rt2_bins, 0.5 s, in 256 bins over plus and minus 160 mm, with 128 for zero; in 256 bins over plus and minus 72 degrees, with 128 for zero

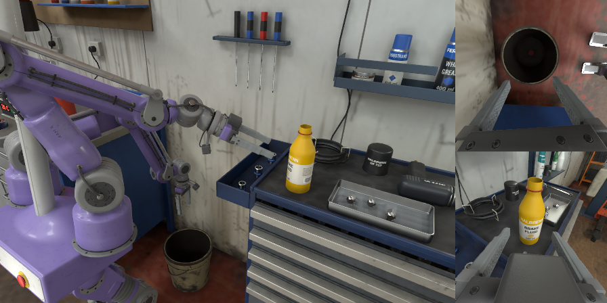R 276 -499 1083, 45 -79 -42, -87 -50 0, 80. L 484 17 512, 0 0 -100, -99 -15 0, 80. Camera -404 -792 1451, 75 47 -46, 53 -85 1

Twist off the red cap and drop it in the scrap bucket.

0 125 133 131 128 128 128 1 128 128 128 128 128 128 0
